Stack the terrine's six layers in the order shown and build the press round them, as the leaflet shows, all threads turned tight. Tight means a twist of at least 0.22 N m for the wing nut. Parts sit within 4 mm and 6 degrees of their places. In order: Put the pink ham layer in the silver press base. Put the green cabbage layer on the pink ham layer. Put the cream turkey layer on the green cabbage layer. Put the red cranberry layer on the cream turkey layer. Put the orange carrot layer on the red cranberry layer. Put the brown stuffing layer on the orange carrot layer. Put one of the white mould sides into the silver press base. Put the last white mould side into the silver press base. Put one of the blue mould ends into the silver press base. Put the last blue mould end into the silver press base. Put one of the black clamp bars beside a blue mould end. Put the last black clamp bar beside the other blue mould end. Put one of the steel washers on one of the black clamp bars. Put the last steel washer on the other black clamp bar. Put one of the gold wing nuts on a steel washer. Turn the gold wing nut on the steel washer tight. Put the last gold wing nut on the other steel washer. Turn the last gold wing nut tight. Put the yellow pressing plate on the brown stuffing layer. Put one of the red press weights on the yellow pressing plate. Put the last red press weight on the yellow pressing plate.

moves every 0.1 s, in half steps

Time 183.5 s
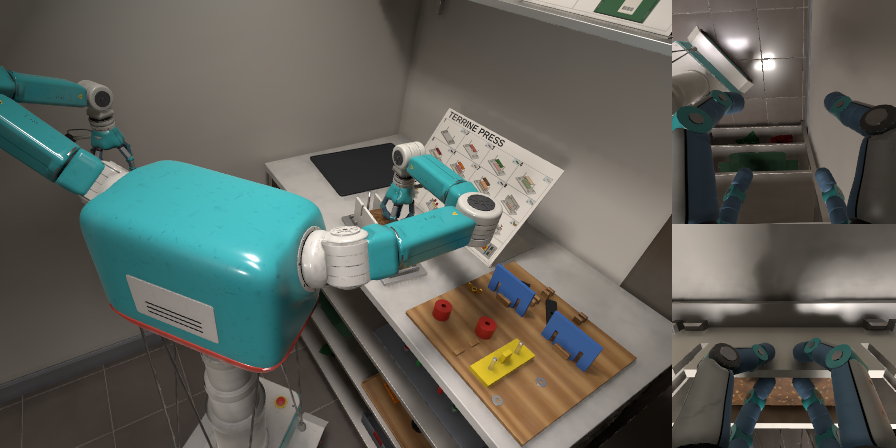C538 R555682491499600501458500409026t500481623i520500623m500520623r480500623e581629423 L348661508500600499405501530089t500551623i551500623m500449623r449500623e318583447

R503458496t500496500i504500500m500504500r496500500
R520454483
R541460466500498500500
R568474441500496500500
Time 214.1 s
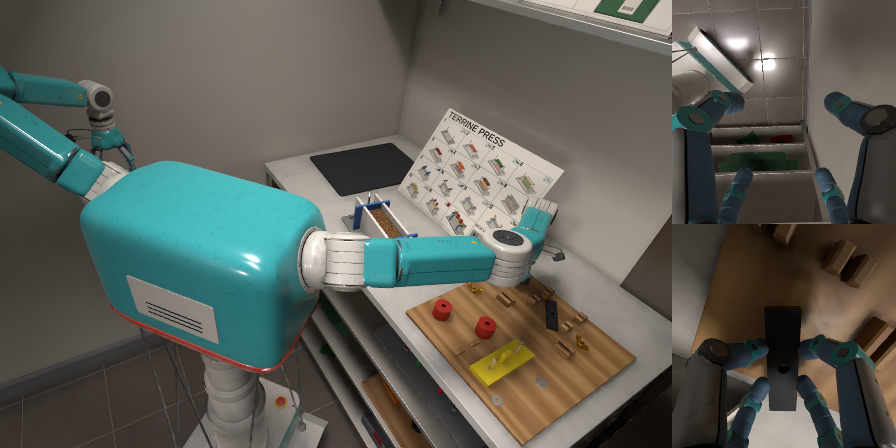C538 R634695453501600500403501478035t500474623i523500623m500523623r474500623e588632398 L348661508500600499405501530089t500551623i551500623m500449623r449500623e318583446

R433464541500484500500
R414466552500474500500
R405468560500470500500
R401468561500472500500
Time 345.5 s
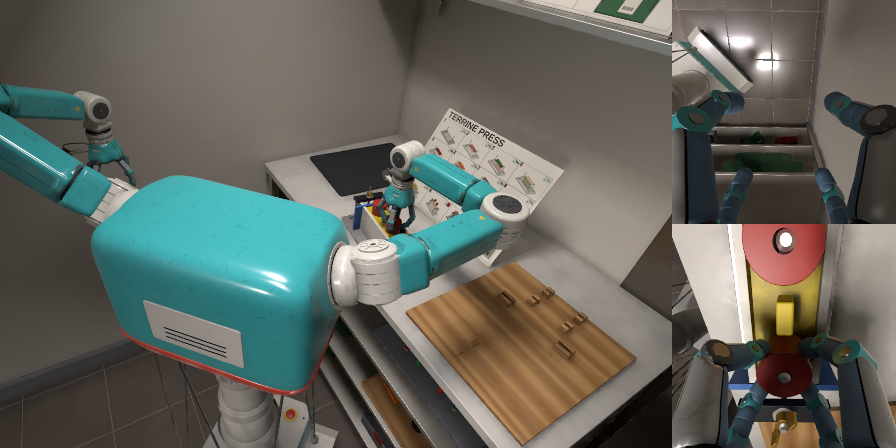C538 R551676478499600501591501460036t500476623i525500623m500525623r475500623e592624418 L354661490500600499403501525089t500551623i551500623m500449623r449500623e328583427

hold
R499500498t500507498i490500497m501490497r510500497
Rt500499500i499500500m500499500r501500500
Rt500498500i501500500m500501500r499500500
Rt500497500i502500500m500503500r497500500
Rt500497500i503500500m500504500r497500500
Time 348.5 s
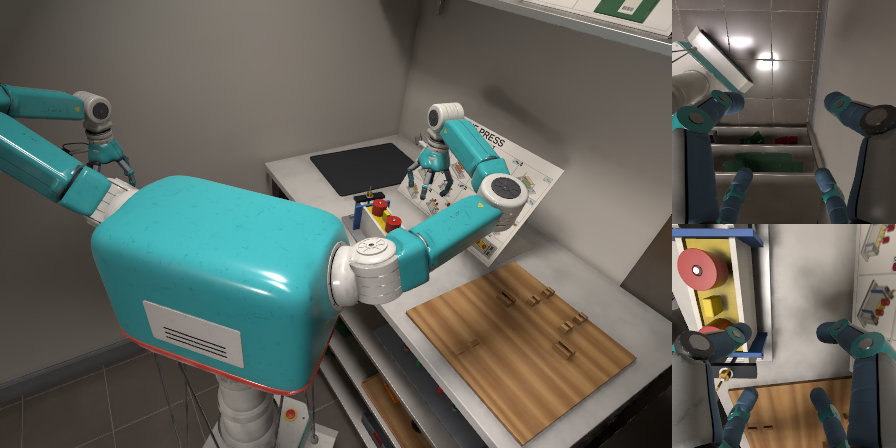C538 R573654490499600501591501459074t500456623i544500623m500544623r456500623e589615421 L354661490500600499403501525089t500551623i551500623m500449623r449500623e328583427

hold
hold
hold
hold
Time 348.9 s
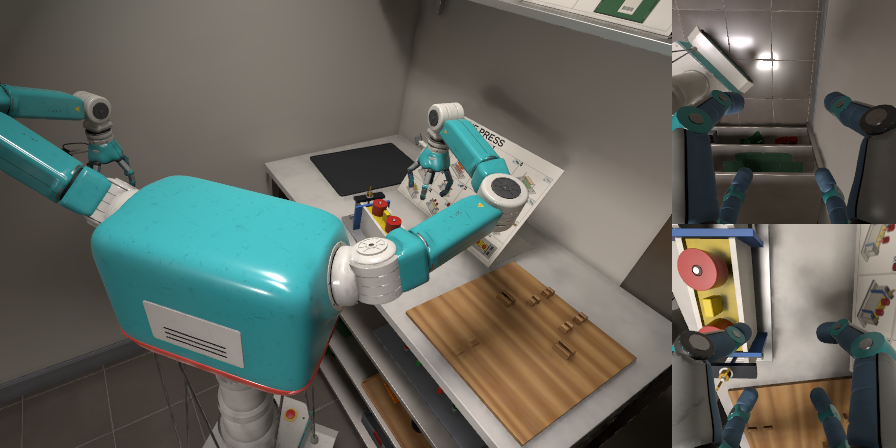C538 R573654490499600501591501459074t500456623i544500623m500544623r456500623e589615421 L354661490500600499403501525089t500551623i551500623m500449623r449500623e328583427

done
